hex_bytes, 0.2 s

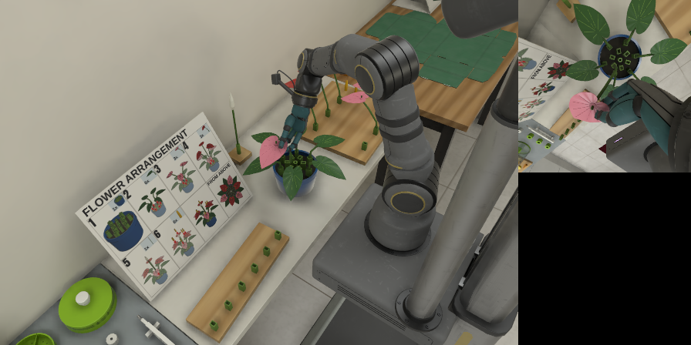R 9 740 765, -56 39 -73, 29 92 27, 0, tips 12 34 104, 17 44 104, 3 44 103. Base. Camera 980, -5 74 67, 100 7 0

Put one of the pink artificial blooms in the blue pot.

80880D804800800800FFF800800800800800800800800800800800800
